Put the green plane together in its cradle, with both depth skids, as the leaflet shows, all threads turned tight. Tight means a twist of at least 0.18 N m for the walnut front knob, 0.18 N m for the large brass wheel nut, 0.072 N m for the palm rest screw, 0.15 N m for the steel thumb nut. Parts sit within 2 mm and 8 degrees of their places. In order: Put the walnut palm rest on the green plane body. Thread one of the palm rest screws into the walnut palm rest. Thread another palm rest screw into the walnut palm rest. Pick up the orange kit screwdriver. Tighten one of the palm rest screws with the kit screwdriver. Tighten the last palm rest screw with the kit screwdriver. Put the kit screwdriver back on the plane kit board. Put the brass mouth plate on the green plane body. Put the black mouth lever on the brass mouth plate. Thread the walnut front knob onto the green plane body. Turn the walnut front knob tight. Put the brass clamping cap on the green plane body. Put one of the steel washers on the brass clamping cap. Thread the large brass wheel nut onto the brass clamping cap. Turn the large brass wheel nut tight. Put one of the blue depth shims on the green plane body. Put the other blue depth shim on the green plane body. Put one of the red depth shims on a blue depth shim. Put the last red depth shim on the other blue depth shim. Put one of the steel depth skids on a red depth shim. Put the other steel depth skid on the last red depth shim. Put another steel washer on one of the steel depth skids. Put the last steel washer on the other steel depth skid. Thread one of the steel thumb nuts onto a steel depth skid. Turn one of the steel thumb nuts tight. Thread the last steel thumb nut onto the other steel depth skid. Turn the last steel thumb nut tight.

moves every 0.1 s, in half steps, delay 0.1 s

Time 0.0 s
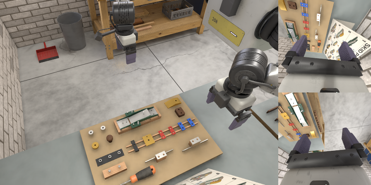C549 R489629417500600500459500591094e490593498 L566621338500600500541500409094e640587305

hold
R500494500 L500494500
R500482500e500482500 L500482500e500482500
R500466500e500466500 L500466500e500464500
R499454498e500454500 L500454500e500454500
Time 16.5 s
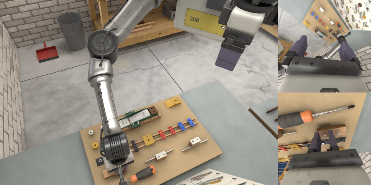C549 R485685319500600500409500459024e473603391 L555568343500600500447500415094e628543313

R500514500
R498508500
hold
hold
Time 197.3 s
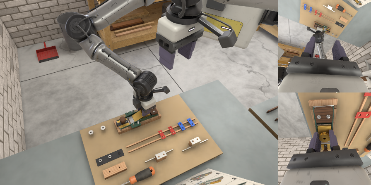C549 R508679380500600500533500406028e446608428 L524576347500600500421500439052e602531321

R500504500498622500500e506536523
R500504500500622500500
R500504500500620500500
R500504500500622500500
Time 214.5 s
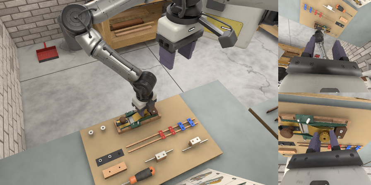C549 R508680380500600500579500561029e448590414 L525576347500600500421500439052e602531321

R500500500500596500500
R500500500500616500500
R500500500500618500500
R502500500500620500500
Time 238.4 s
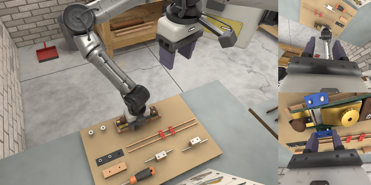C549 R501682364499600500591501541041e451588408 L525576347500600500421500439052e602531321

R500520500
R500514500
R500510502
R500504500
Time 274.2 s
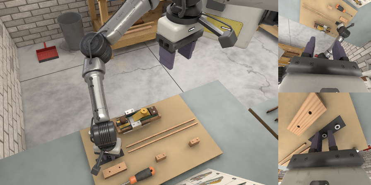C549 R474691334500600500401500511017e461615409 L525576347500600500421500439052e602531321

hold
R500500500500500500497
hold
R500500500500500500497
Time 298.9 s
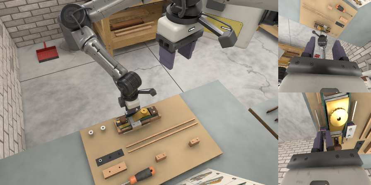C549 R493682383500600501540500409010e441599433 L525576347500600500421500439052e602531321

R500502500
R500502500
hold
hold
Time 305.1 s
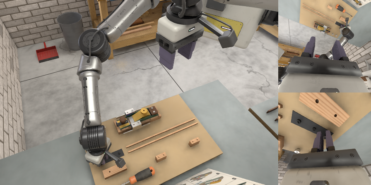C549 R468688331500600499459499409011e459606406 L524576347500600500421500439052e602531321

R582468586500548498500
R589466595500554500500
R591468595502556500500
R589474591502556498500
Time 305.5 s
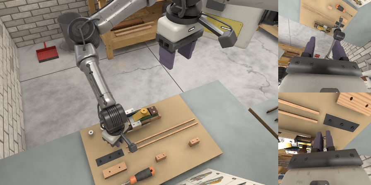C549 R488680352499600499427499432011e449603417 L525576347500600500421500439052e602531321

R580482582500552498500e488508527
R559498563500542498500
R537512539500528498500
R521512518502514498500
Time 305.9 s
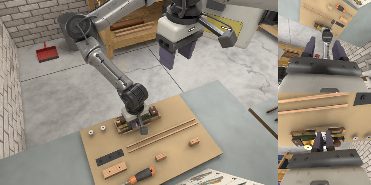C549 R501679365500600499410500456011e448606422 L525576347500600500421500439052e602531321

R508506505
R500500500500500500500
hold
hold
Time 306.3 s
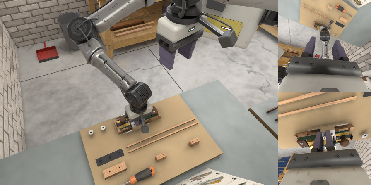C549 R502680367500600500409500459011e448606422 L524576347500600500421500439052e602531321

hold
hold
R502504500
R502508500
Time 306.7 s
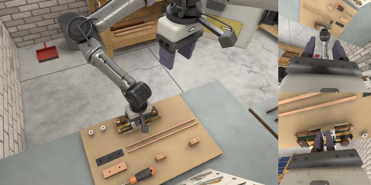C549 R502680367500600500409500459011e448607422 L524576347500600500421500439052e602531321

hold
hold
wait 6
R500502500
R500504500
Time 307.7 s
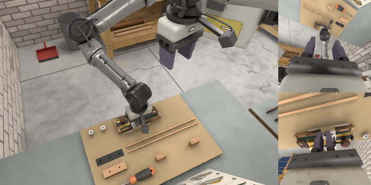C549 R502681367500600500409500459011e449607422 L525576347500600500421500439052e602531321

R500504500
R500504500
R500506500
hold
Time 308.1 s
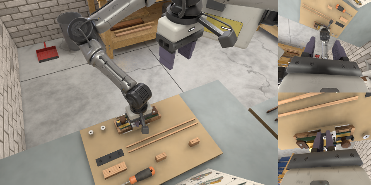C549 R502682367500600500409500459011e449608422 L525576347500600500421500439052e602531321

R500504500
hold
hold
hold
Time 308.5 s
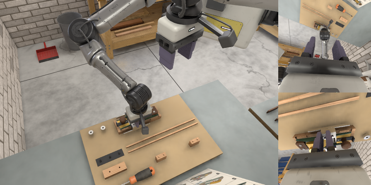C549 R502683367500600500409500459011e449608422 L525576347500600500421500439052e602531321

hold
hold
R500500500500500500505
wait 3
R500496500
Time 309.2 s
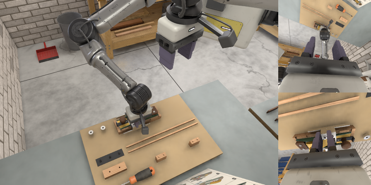C549 R502683367500600500409500459016e449608422 L525576347500600500421500439052e602531321

R500488500
R488474499500494500519
R470456498500482500500
R438454497500464500500
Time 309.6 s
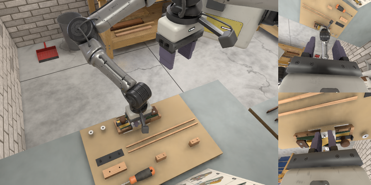C549 R501679367500600500410500456029e447604423 L525576347500600500421500439052e602531321

R400466494500444500500
R378486495502432500500
R376506495502428502500e477466534
R394530496500426502500e488484521
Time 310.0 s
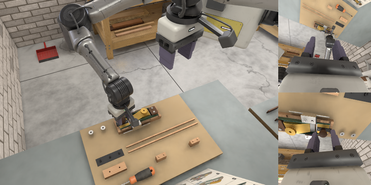C549 R479673366500600500437500423035e440595432 L524576347500600500421500439052e602531321

R420554496500426500500e497502510
R448564498500436500500
R476560498500452500500
R494542500500472502500
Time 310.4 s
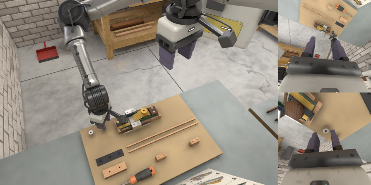C549 R463686365500600500485500401035e441598432 L525576347500600500421500439052e602531321

R500520500500488502500
hold
hold
hold
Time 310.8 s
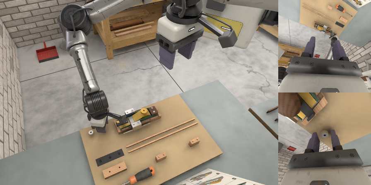C549 R463688365499600500490500401035e442599431 L525576347500600500421500439052e602531321

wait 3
R500508500
R500516500500500498500
R500518500
R498514498
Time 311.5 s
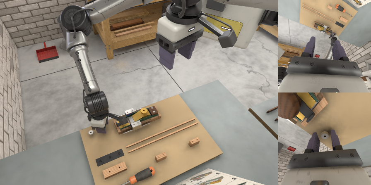C549 R463690365500600500490500401035e442601431 L525576347500600500421500439052e602531321

R500508500
R500504500
hold
R500500500500500500494
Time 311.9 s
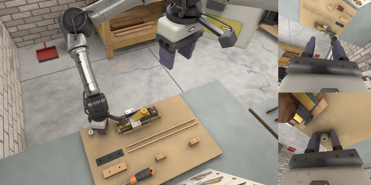C549 R463692365500600500490500401035e443601430 L525576347500600500421500439052e602531321

hold
hold
R500500500500500500494
R500500500500500500494
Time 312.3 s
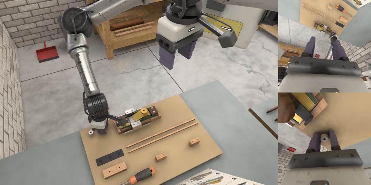C549 R463692365500600500490500401026e443601430 L525576347500600500421500439052e602531321

R500500500500500500494
R500500500500500500494
hold
R500500500500500500494
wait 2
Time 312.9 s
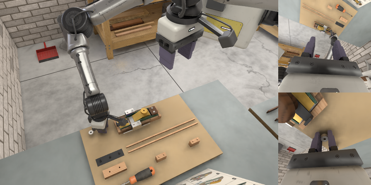C549 R463692365500600500490500401020e443601430 L525576347500600500421500439052e602531321

R500496500
R500490500500498500500
R500478500500484500500
R504466502500464500500
R512452507500436500500
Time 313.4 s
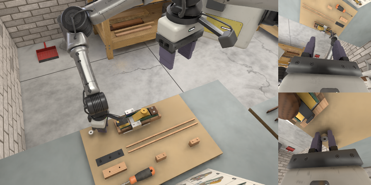C549 R463687365500600500503500400020e441599431 L525576347500600500421500439052e602531321

R523442514500414500500e485456509
R540444523500404500500e487456507
R556454532500400500500e489464509
R567472539502400500500e494476504
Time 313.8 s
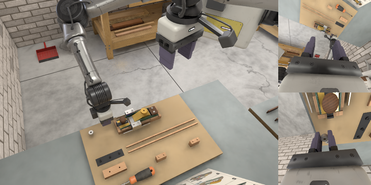C549 R472676370500600500567500425020e439590433 L524576347500600500421500439052e602531321

R573486544502400500500e498484496
R573496544502402498500e503492488
R569502539500402498500e505494482
R562510535500400500500e508494475
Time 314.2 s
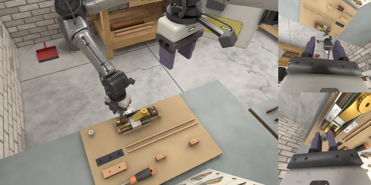C549 R485674378500600500598500482020e439588431 L525576347500600500421500439052e602531321

R550514528500404500500
R531518518500426500500
R515518509500452500500
R506512504502476500500
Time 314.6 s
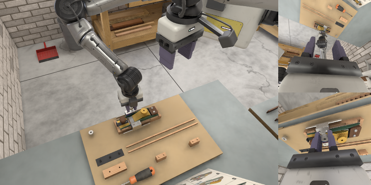C549 R495678384500600500589501546020e441588427 L525576347500600500421500439052e602531321

hold
hold
hold
hold
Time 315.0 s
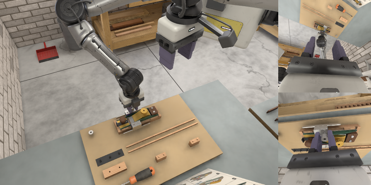C549 R495678384499600501587500549020e441588426 L525576347500600500421500439052e602531321

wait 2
R500502498498500498500
R500504498
R500504500
R502506500
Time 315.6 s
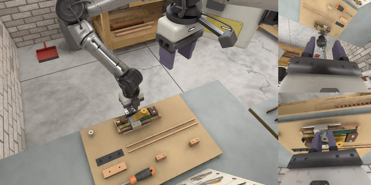C549 R495679383501600500587500548020e441588426 L525576347500600500421500439052e602531321

R500506500
R500506500
hold
hold
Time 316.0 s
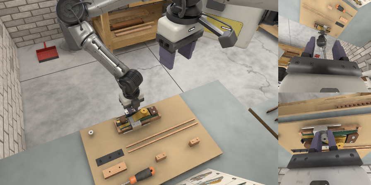C549 R495680383500600500587500548020e441589426 L525576347500600500421500439052e602531321

R500502500500550500490
R500502500500600500500
R500502500500618500500
R500502500500620500500
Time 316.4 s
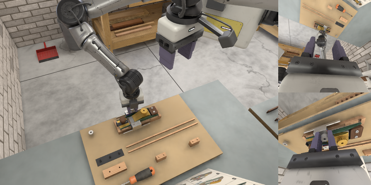C549 R495680383500600500600500504020e441594430 L525576347500600500421500439052e602531321

R500502500500620500500
R500502498500620500500
R500502498500622500500e503530518
R500502498500620500500
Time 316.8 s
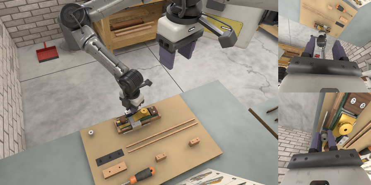C549 R495680383500600500556500417020e441601435 L525576347500600500421500439052e602531321

R500502498500620500500
R500502498500620500500
R500502498500620500500
R500502498500622502500e507528517
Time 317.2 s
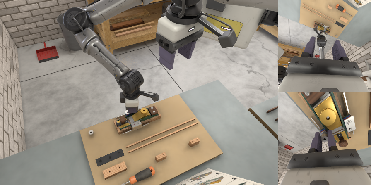C549 R495680383500600500471500404020e442608440 L525576347500600500421500439052e602531321

R500502498500622500500
R500502498500620500500
R500502498498618500500
R500502498498620500500e509526517
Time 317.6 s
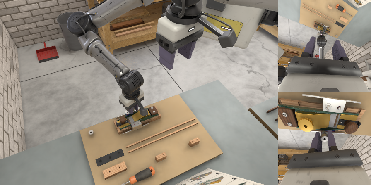C549 R495680383500600501407500463020e444614444 L525576347500600500421500439052e602531321

R500502500500620500500
R500502500500620500500
R500502500500620500500
R500502500500620500500e515528517
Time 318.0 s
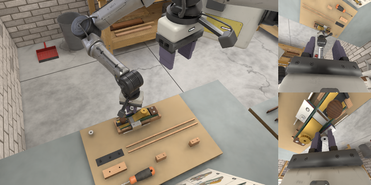C549 R495680383500600501413500550020e446620447 L525576347500600500421500439052e602531321

R500502500500620500500
R500502500500620500500
R500502500500620500500
R500502500500610500510e517528515
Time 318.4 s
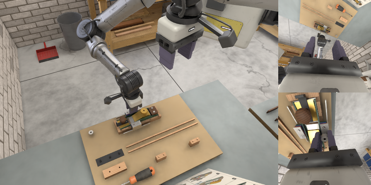C549 R495680383501600501474500597020e450627451 L525576347500600500421500439052e602531321

R500502500500568502507
R500502500500526500500
hold
hold
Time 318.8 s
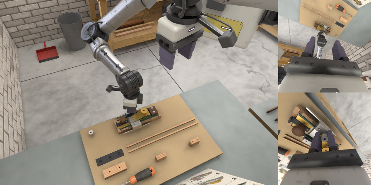C549 R495680383501600500517500599027e451629453 L525576347500600500421500439052e602531321

hold
hold
hold
R500500500500450500500
R500500500500400500500
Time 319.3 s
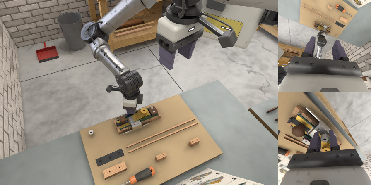C549 R495681383501600500491500600027e451628452 L525576347500600500421500439052e602531321

R498500500500382500500e479466480
R500500500500382500500
R500498500500380500500
R500498500500380500500
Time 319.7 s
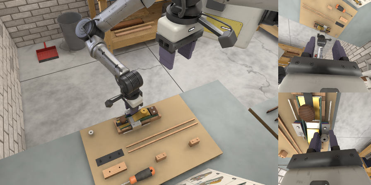C549 R495680383500600501423500564027e447621448 L525576347500600500421500439052e602531321

R500500498500380500500e486468479
R500500498500382500500
R500500500500382500500
R500500502500380500500
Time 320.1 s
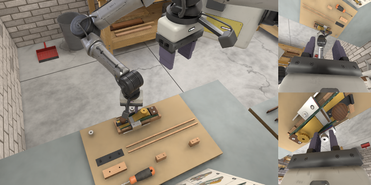C549 R495681383500600500405500469027e444615444 L525576347500600500421500439052e602531321

R500498500500380500500e490468479
R500498498502382500500
R500500498500382500500
R500500500500380500500
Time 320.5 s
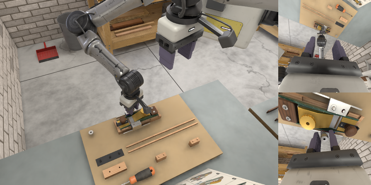C549 R495680383500600500454500411027e442609440 L524576347500600500421500439052e602531321

R500500502500380500500e494468479
R500498500500382500500
R500498498500382500500
R500500500500380500500
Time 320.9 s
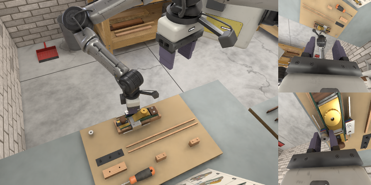C549 R495680383500600499540500409027e441602436 L524576347500600500421500439052e602531321

R500500500500380500500
R500500500500382500500e500464472
R500500500500380500500
R500498498500382500500
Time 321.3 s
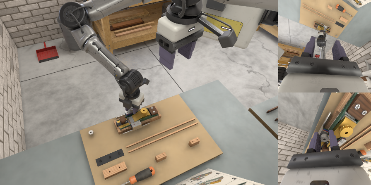C549 R495680383500600499597499475027e441595431 L525576347500600500421500439052e602531321

R500500500500380500500
R500500500500388500482
R500500500500432500500
R500498500500476500500
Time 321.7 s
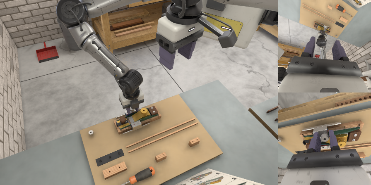C549 R495680383501600499588500548027e441589426 L524576347500600500421500439052e602531321

hold
hold
hold
R500500500500508500500
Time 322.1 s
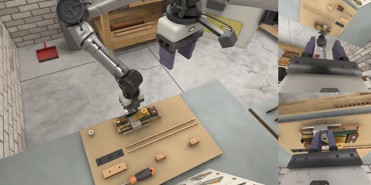C549 R495680383501600499588500548021e441589426 L525576347500600500421500439052e602531321

R500500500500550500500
R500502500500594500500
R500502500500614500500
R500502500500618500500
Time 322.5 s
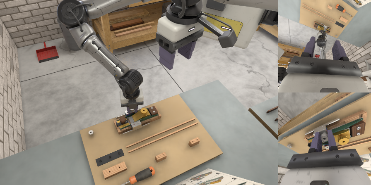C549 R495680383500600499598500481021e441594430 L525576347500600500421500439052e602531321

R500502500500620500500e500530520
R502502500500620500500
R502502500500620500500
R502502500500618500500
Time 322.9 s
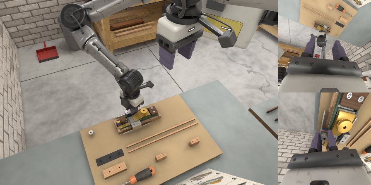C549 R495680383499600499546500411021e441601435 L524576347500600500421500439052e602531321

R502502500500618500500
R502502500500620500500e505526516
R502502500500620500500
R502502500500620500500
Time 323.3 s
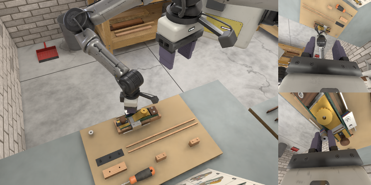C549 R495680383499600500471500404021e442607439 L524576347500600500421500439052e602531321

R502502498498620500500
R502502498498618500500e509528517
R502502498500618500500
R502502498498620500500
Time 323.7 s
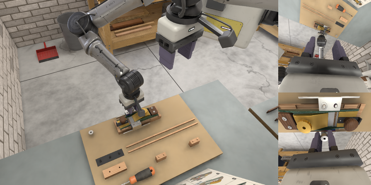C549 R495680383499600501407500463021e444614443 L524576347500600500421500439052e602531321

R502502498498620500500
R502502498500620500500e511526515
R500502498500620500500
R500502498498620500500
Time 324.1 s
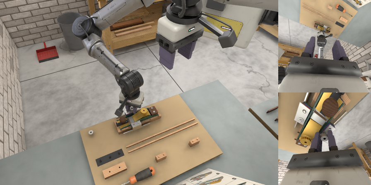C549 R495680383500600501420500560021e446620447 L525576347500600500421500439052e602531321

R500502498498618500500
R500502498500618500500e515530515
R500502498500620500500
R500502498500612500510
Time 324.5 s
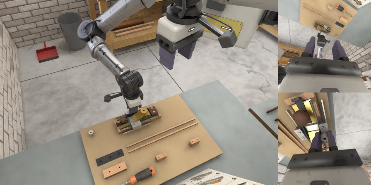C549 R495680383501600500495500600021e450627451 L525576347500600500421500439052e602531321

R500502500500570500506
hold
hold
hold
